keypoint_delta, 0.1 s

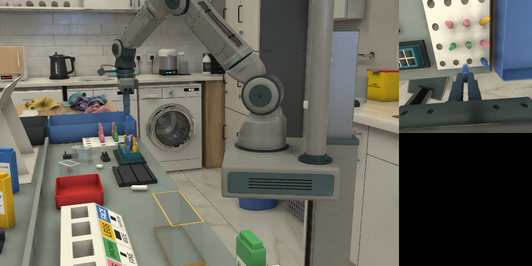R -274 248 1557, 0 100 1, -30 -1 95, 7. Base. Camera 381, 0 21 98, 100 1 0

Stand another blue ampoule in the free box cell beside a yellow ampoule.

R506495454499499505501499496 B500500500
